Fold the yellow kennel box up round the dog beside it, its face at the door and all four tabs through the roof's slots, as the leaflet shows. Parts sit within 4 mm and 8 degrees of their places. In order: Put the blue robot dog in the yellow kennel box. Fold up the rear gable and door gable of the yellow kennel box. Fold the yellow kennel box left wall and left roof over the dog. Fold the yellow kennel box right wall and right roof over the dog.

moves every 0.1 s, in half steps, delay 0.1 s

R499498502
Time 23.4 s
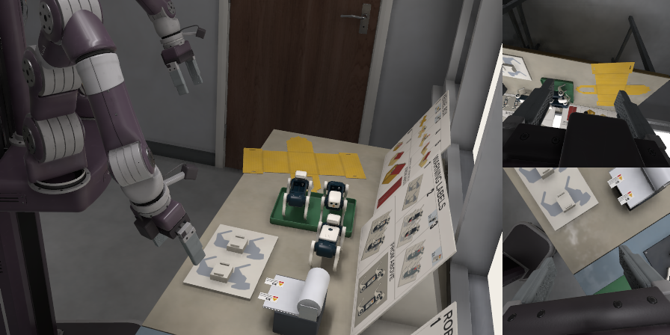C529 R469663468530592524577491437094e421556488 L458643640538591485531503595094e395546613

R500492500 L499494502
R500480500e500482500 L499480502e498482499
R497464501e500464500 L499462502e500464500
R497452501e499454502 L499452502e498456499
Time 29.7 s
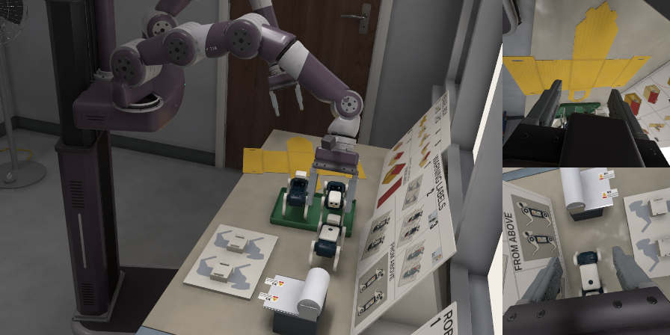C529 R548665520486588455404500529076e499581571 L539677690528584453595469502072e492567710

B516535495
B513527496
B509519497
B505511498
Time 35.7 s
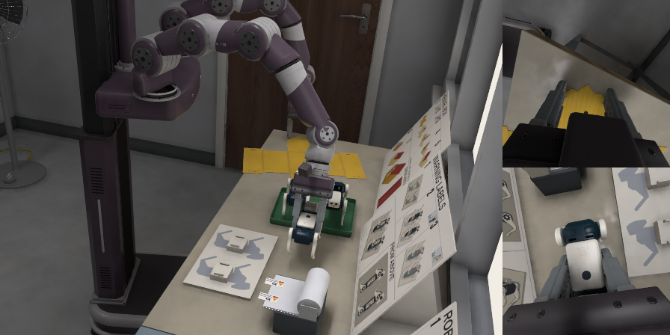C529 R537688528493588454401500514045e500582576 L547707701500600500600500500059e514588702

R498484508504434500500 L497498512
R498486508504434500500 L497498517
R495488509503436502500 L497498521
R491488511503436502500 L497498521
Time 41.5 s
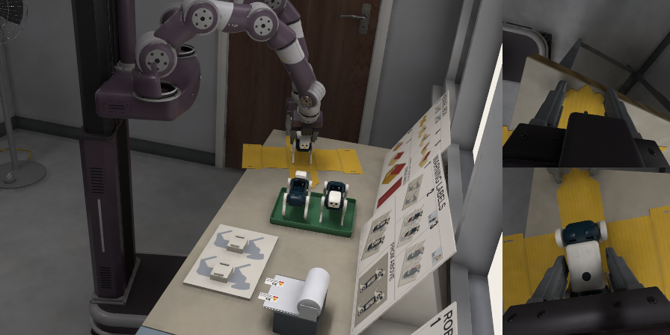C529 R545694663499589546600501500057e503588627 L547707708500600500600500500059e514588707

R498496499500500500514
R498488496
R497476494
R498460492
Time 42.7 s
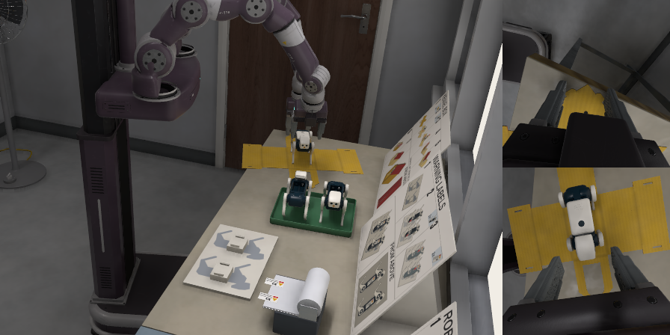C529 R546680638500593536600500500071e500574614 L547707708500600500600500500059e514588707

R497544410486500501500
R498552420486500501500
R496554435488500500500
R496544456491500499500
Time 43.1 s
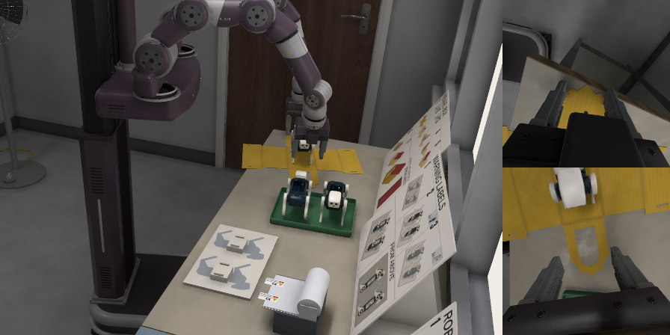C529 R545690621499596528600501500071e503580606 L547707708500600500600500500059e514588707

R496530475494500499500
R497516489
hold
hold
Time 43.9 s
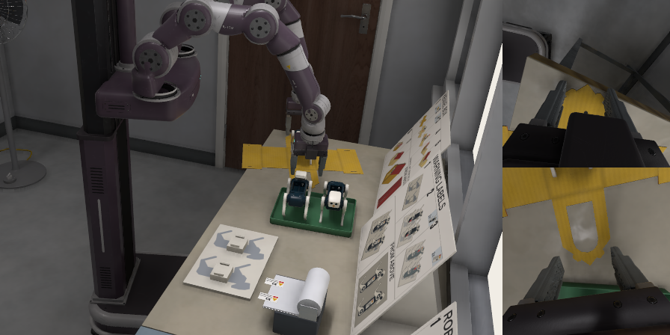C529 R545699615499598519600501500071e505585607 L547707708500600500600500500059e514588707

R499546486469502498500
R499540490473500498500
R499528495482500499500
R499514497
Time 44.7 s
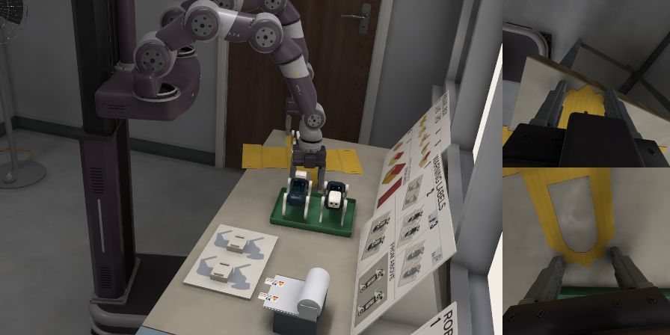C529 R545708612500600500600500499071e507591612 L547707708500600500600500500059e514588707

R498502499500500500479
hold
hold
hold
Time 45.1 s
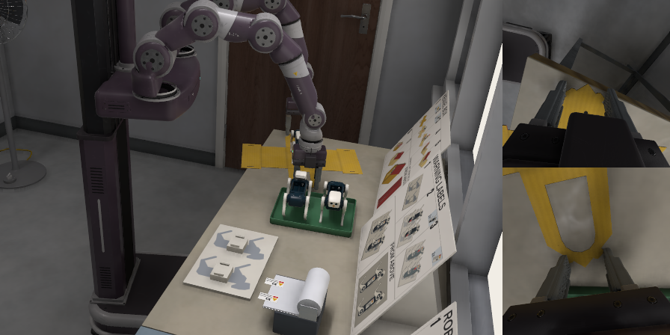C529 R545708612500600500600500499050e508591612 L546707708500600500600500500059e514588707

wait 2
R498500499
R497496501
R496494500498500499500
R493494500498500499519
R495496501498500499500
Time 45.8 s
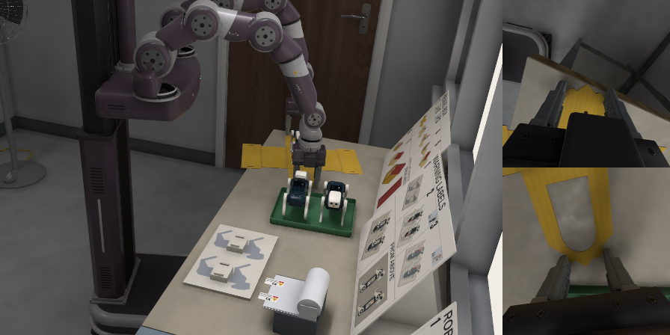C529 R545707612500600499600500499067e507590613 L546707708500600500600500500059e514588707

R497500501
R498502499
R498504499
R498504499
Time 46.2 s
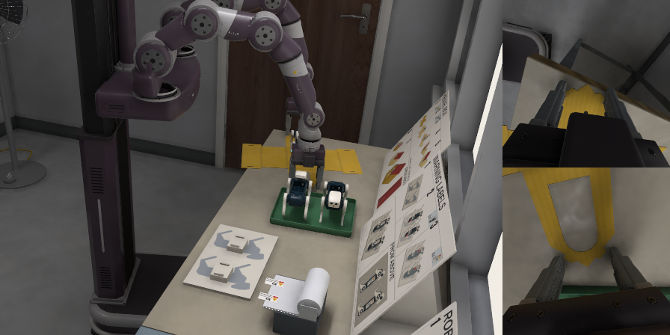C529 R545708612500600498600500499069e507591613 L547707708500600500600500500059e514588707

R497504501498500499500
hold
R497502501500500500500
hold
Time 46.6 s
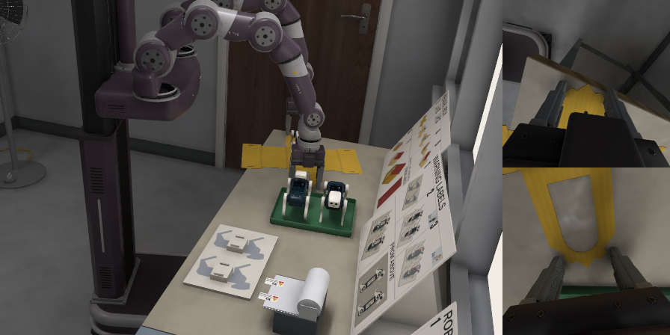C529 R545708612500600498600500499069e507591613 L547707708500600500600500500059e514588707

hold
R497502501500500500496
R497502501500500500493
R500502500
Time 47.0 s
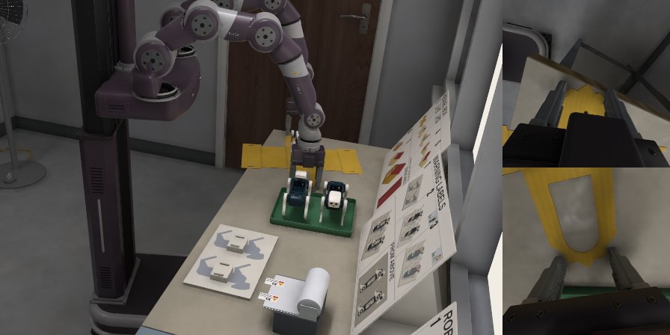C529 R544708612499600498600501499063e507591613 L547707708500600500600500500059e514588707

R500502500500500500495
hold
R498502499500500500497
hold
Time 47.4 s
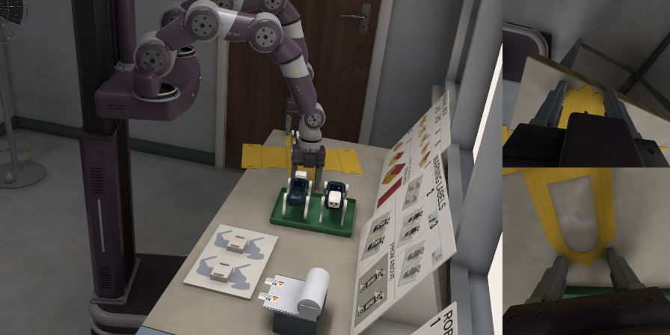C529 R545708612499600498600501499060e507591613 L547707708500600500600500500059e514588707

R497502501498500499490
hold
R497502501500500500500
hold
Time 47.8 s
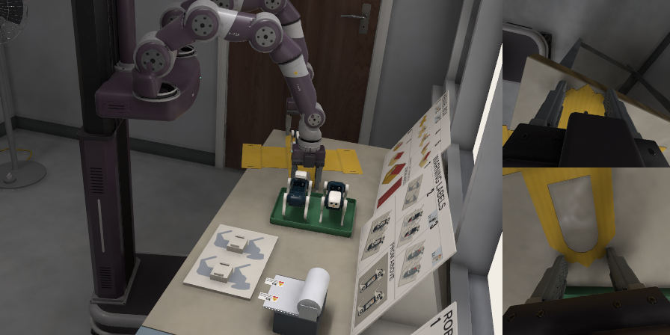C529 R545708612499600498600501499059e507591613 L547707708500600500600500500059e514588707

hold
R498496499501500498500 L500494500
R498490499504500498500 L498490499
R497480501 L498482499
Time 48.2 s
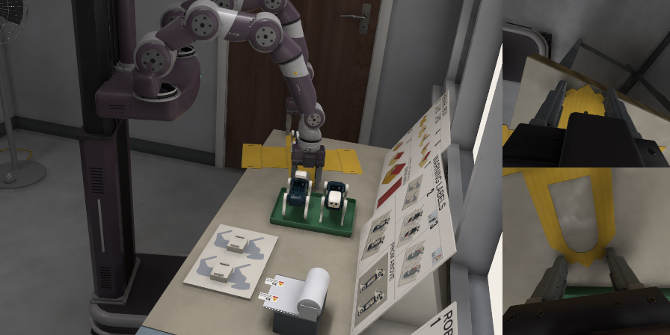C529 R545707613500600499600500499059e507590613 L547706708500600500600500500059e514587707

R497474501 L497476498
R498470503 L498470496
R499466506 L499466495
R497462510 L499462490
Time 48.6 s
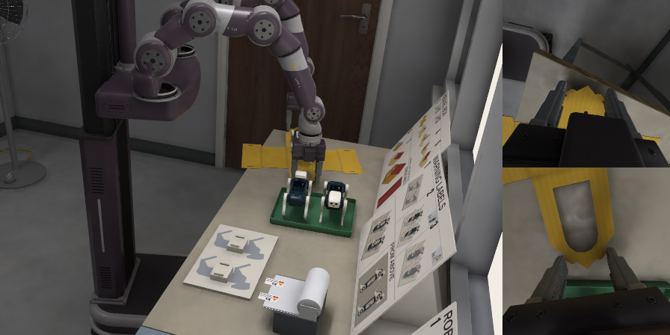C529 R545701613501600500600499499059e505585613 L547701708500600500600500500059e512582707

R496460514 L498460487
R498458520504500500500 L497458482496502500500
R499458525511500502500 L497458477491500499500
R497460529516500500500 L500462472486500501500
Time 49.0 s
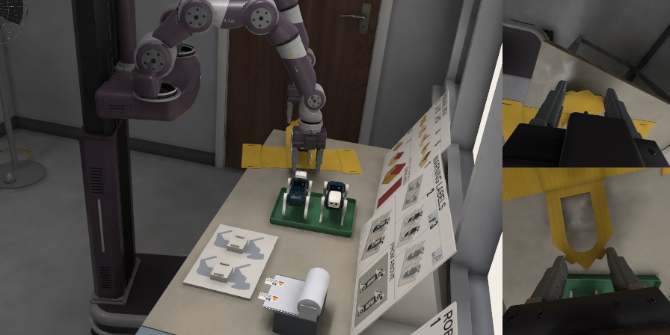C529 R545693617500600503600500499059e503578614 L547692704500600497600500500059e509575705

R498464531519500499500 L499466469481500501500
R499468537521500500500 L497470466478500501500
R498472538521498500500 L498472464478500501500
R499484525514498499500 L500484477486500501500
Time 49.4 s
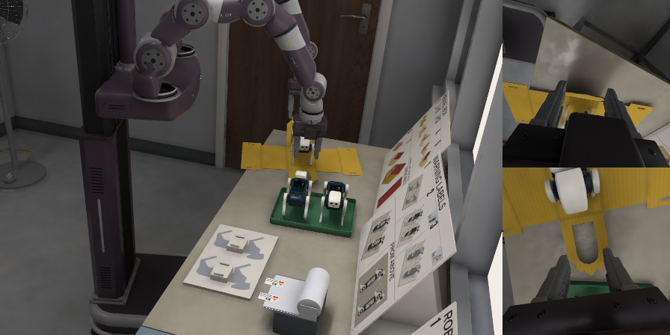C529 R545686625500599517600500499050e500574614 L546685696500599483600500500059e507571706

L500494493494500499500
hold
L498498499
hold
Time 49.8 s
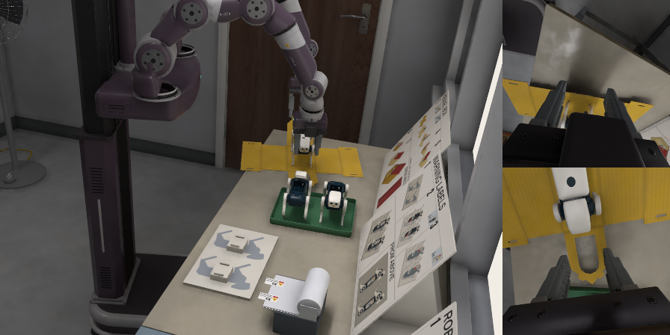C529 R545685626500598519600500499050e500574614 L547685695500598480600500500059e507571706

R498498499500500500522 L497500501
R498500496 L498506503503500499500
R498504492 L499512506507500500500
R498510487 L498520511509500501500
R497514482503500499500 L498526515510500499500
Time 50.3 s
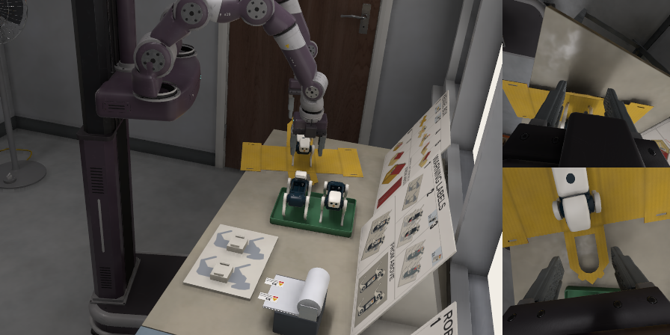C529 R545686625500598519600500499072e501575613 L547687696500599483600500500059e508572706

R496516479 L497528521512500500500
R499516478 L498526524514500499500
R499516478502500501500 L498524527514500499500
R497516477 L499522525513500498500
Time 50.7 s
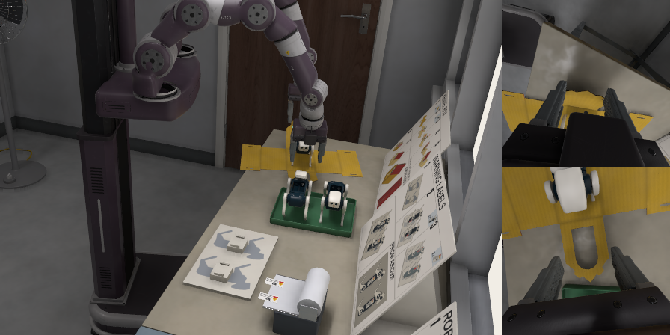C529 R545690621500598521600500499072e502578609 L547693701500600492600500500059e510577706

R498514480503500499500 L499518522512500500500
R498512483 L497512517509500501500
R498508487 L497508510
R498504492 L497506505503500499520
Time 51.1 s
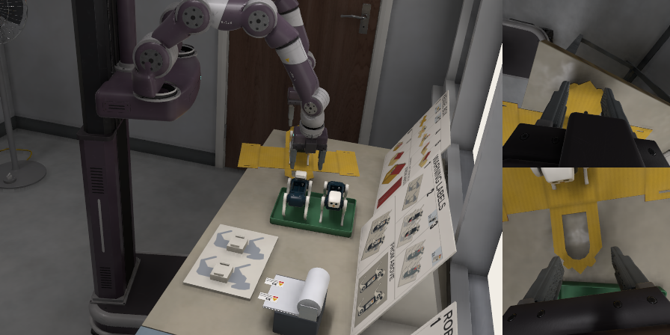C529 R545693616500597523600500499072e503581606 L547697706500600499600500500050e511579706

L498502503
hold
hold
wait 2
R492506493493502500500 L502500501500508500500
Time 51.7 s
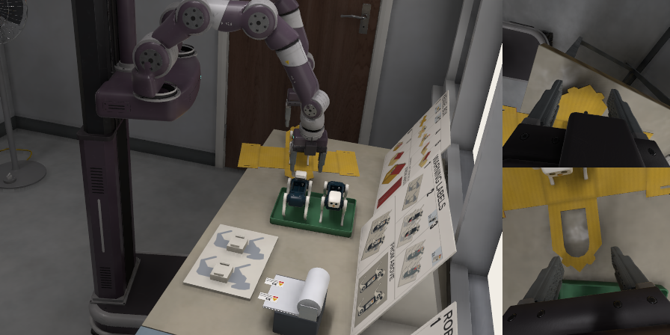C529 R545694616500597522600500499072e503581606 L547698706500600500600500500070e512580706

R486514487486504501500 L503500502500514500500
R481522484478508501500 L501502503
R478526482474508501500 L499504502
R484524488478506499500 L497504501
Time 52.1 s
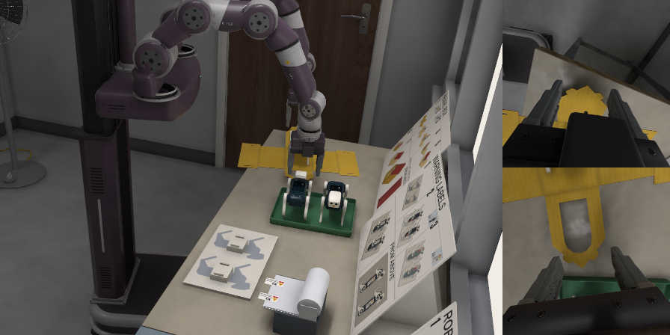C529 R542698613500599510600501495072e504582609 L547699706500600500600500494070e512581706

R491518495487502499500 L498504499
R495514497493500500500 L498506499
R497510498495500501500 L498506499
hold
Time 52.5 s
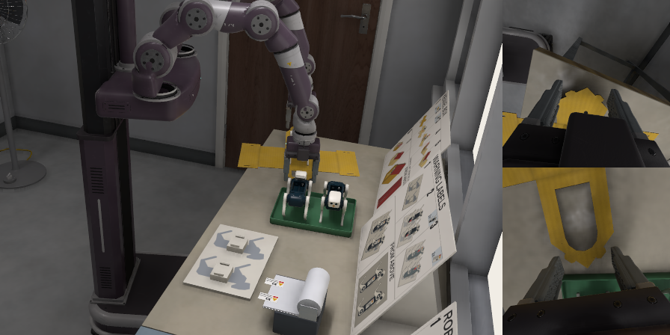C529 R540702611500600501600500494072e505584611 L547700706500600500600500494070e512582706

R497500501498500499500
L497498501
R497498501500500500492 L497498501500500500494
hold
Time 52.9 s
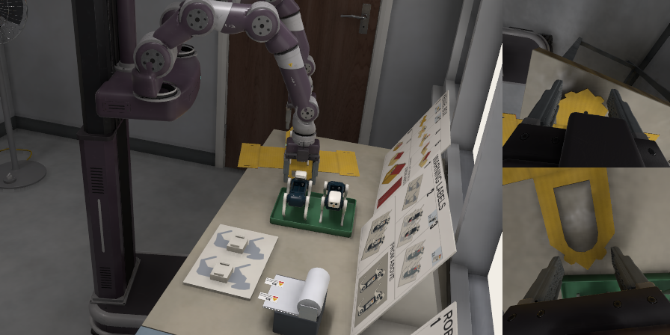C529 R540702612500600500600500494071e505584612 L547700706500600500600500494070e512582706

hold
hold
R498498499500500500486 L498498499500500500486
hold
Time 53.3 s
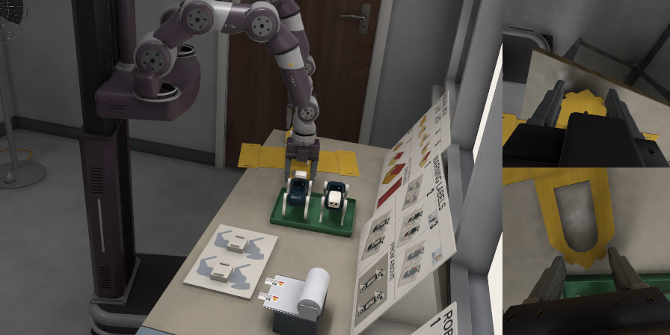C529 R540702612500600500600500494059e505584612 L547700706500600500600500494060e512582706

hold
hold
R499490502 L498492499
R501482505 L498484496
R504474509500498500500 L497476494
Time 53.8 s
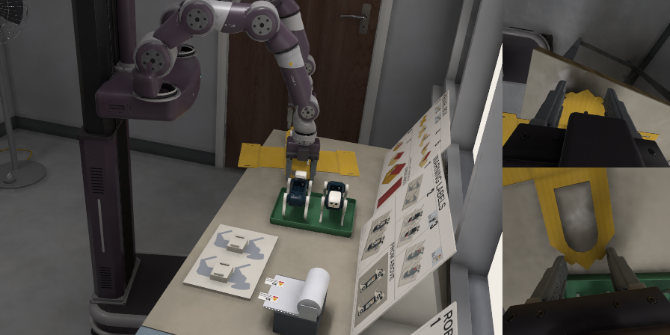C529 R540701612500600500600500494060e504583612 L547699706500600500600500494059e512581706

R505468512 L496470491498498499500
R508464518505498499500 L497466485496498500500
R509462524512496500500 L498466480490498501500
R511462529516496500500 L498466476486498501500
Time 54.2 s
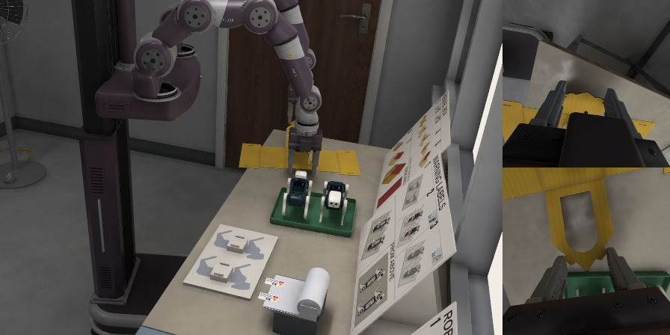C529 R542694616500600503600500496060e503578613 L547692703500600497600500496059e510575705

R509464536519496499500 L500466472481498501500
R507466539522498499500 L498470468478498501500
R505470542522498499500 L497472466478498501500
R505476547522498499500 L497476461478498501500
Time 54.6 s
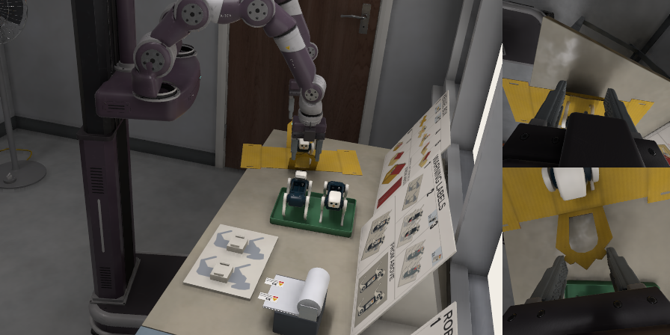C529 R544686624500598518600500498060e501574613 L547686696500598483600499498059e508571706

R504480549522498499500 L497480457478498501500
R501486549522500499500 L497486457478500501500
R500492548521500500500 L497490457480500502500
R500496544519500499500 L498496460483500502500
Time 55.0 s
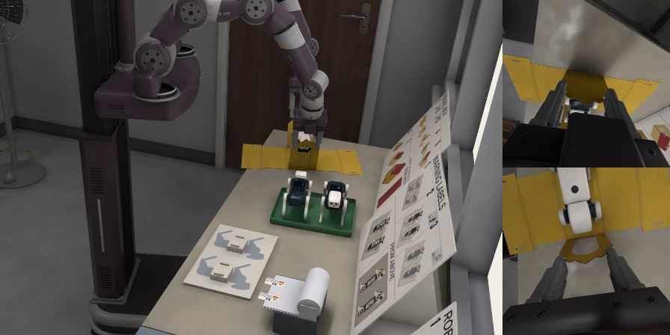C529 R545683635501595532600500498060e500574614 L547682687500595468600500498059e507570705

R499500541516500500500 L498500464483500502500
R499502534513500501500 L497502470486500501500
R498504527510500499500 L498504476490500501500
R498502515
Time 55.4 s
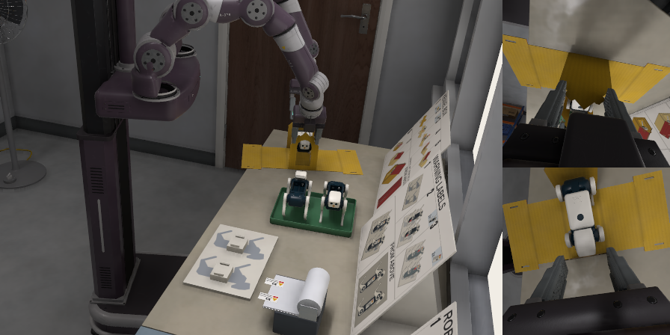C529 R545683642501591542600500498060e501576615 L547681680500591458600500499059e507572705

R498502503502500501500 L498504496
hold
hold
L498498499500500500500
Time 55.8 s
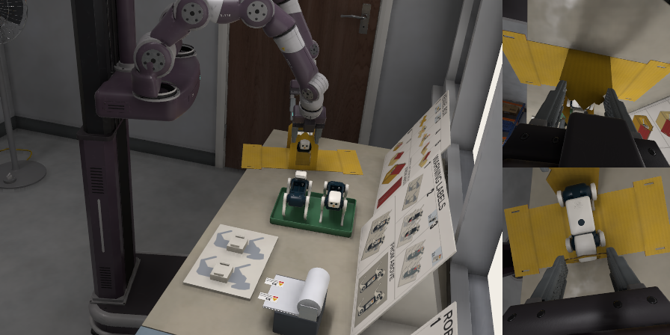C529 R545683643501590543600500498059e501576615 L547681680500591458600500499059e507572705

hold
hold
hold
R497502501500500500520 L499500502500500500521
hold
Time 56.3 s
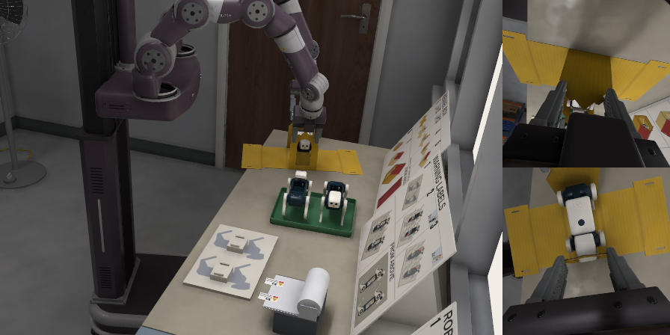C529 R545683643501590543600500498062e501576615 L547681680500591458600500499059e507572705

R498500499
hold
hold
R494492494 L498498503501512494500
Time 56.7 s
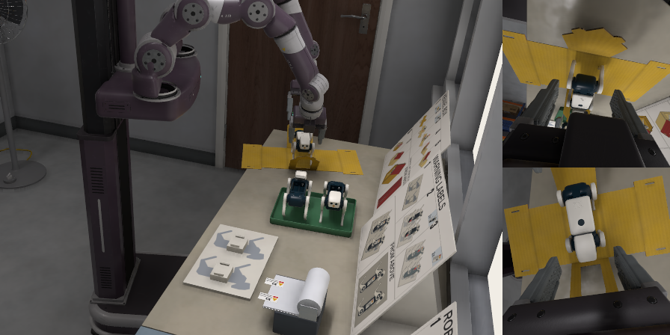C529 R545683643501590543600500498079e501576615 L547681680499591458600500499080e507572705

R489486487500504500460 L500498507501526487472
R479484485502512504460 L504492514501542478500
R466484487505522507460 L507488520504558470500
R453490493506534510460 L510484522504566465500
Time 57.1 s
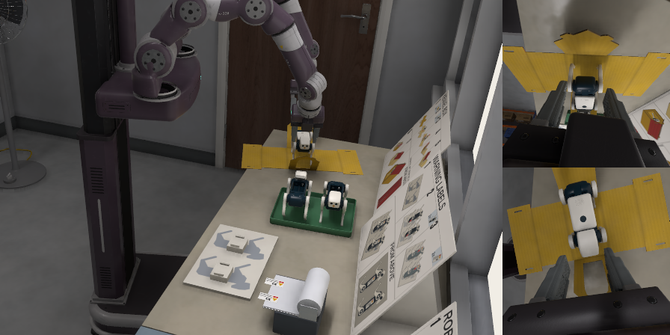C529 R542681641502590544600502492037e498572613 L548681682501591459596488474052e507571706

R446498501509544512500 L511484520502566464500
R444502504510548515500 L510484522502566464500
R443504506510548515500 L509484521504566465500
R441504505510548515500 L509484521504566465500
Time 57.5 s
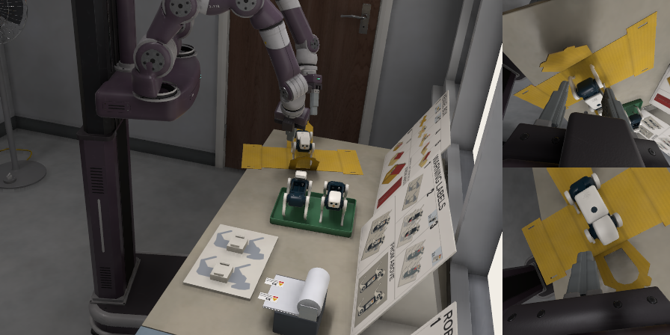C529 R531680641509588547591512460000e491568612 L551677687505591460565466432052e505569709

R441504505510550515500 L510484519504566465500
R441502505510550515500 L510488522501564466500
R441504505511548513500 L508494526499558469500
R441504505513548514500 L506514534495540476500
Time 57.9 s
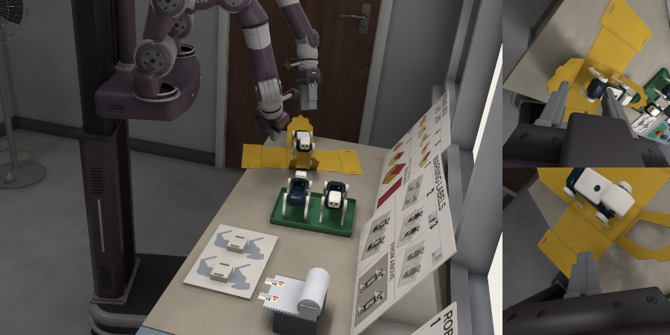C529 R518681642518586548568525431000e483566613 L553675692509590458515457411052e504569713

R444504504512548516500 L502538540491522488500
R444504504510548515500 L501554538486508496500
R444506504510548515500 L500556528485502498492
R442514503508540514500 L498542503491500499500
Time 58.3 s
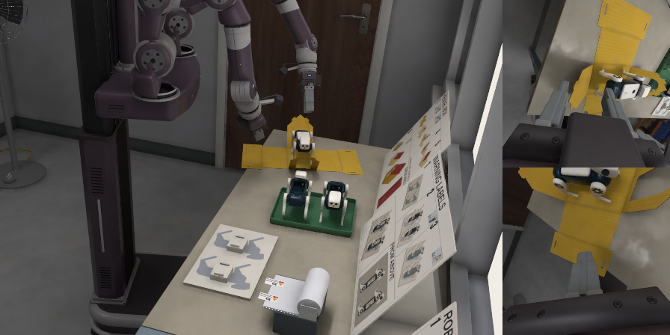C529 R506682643526584547535537414000e474566614 L554684700509586449498449414052e508581721

R445526503505530512500e493516512 L496522479498498499481
R449542500503518511500e514530513 L496502463510498499500
R452554500501506510500 L497484461522500499487
R456558500500498507500e525554508 L497476461532500500500
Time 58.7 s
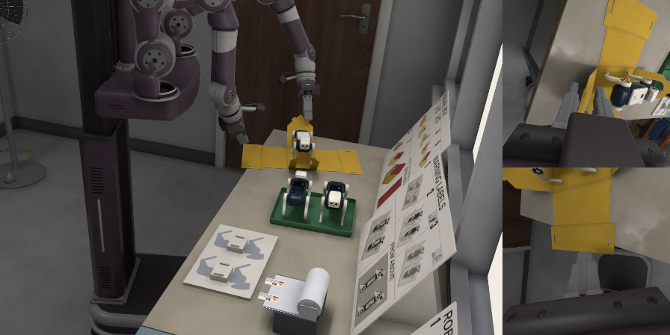C529 R495690643527585544514542410000e474573617 L554688695509587451498451413014e508580716

R462558501500496504500e534556508 L497474461538500499500
R478558501e541558510 L499478462538500499500e495474460
R496554500498500499500e533560507 L498482464536500498500e489474431
R507552500500502496500e525558505 L499488467532500498500e491482439
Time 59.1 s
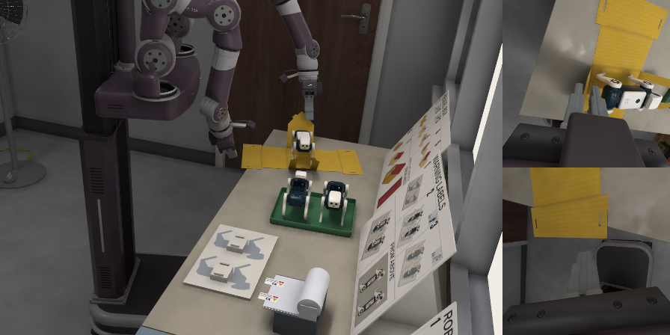C529 R489703644524586545514542411000e482585619 L553683687509596475498476403013e506571701

R512550500501504494500e526558503 L499492469524500498500e496492451
R514548499501504494500e521556503 L496498475519500499500e500502461
R514544499500502493500 L497498477516500500500
R510534499500502493500 L498498480513500501500
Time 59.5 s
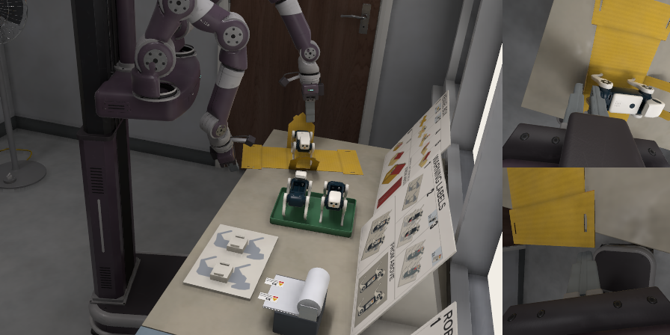C529 R492714644528585545514543411000e486598619 L553682681510599493498493400013e505570692

R507522500 L499496486510500499500
R503510499 L497498494507500500500
hold
hold
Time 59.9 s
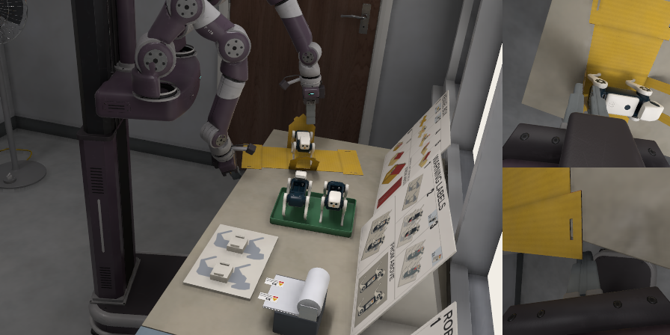C529 R493719644531584544514542410000e486601619 L553682678510599500498500400013e504571689

hold
L497500501
L497502501498500499487
hold
hold
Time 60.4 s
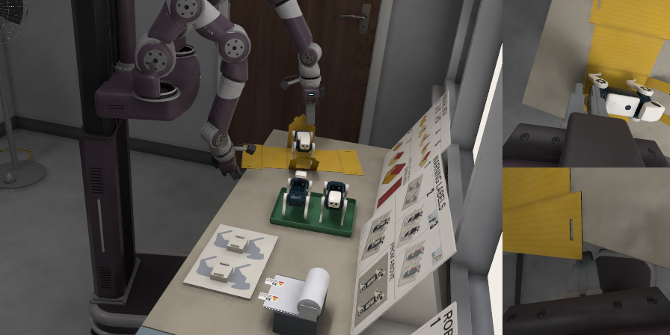C529 R493719644531584544514542410000e486601619 L553682679511599500498500400001e505571689

hold
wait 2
R505492503
R511484504
R507480504
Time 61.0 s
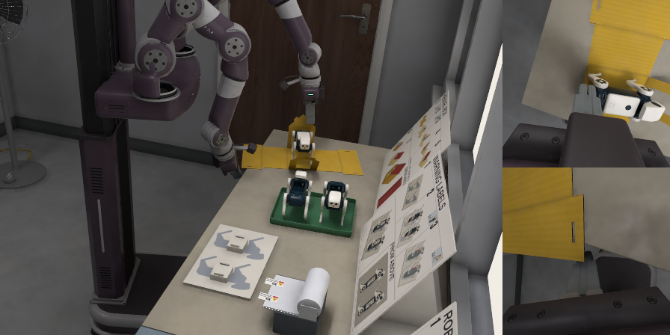C529 R495717644531584544514542410000e486600620 L553682679511599500498500400001e505571689

R503478502
R502470501
R503460499501502498500
R504452500
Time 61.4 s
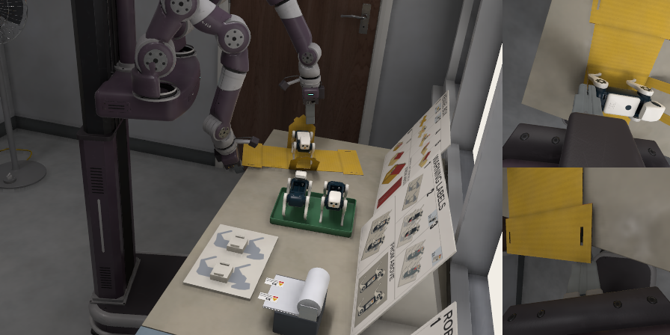C529 R495711644531584544514542410000e485593620 L553682679511599500498500400001e505571689

R509448501
R516444500
R523440500
R530440501
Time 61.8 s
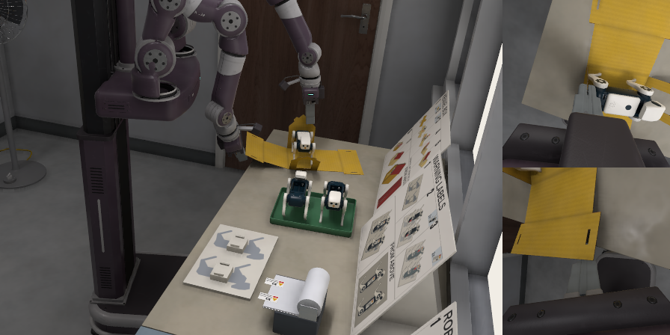C529 R499699644531584544513542410000e483581618 L553682679511599500498500400001e505571689

R535444500
R539454493505500499500
R541464485508500498520
R545474478511502497500
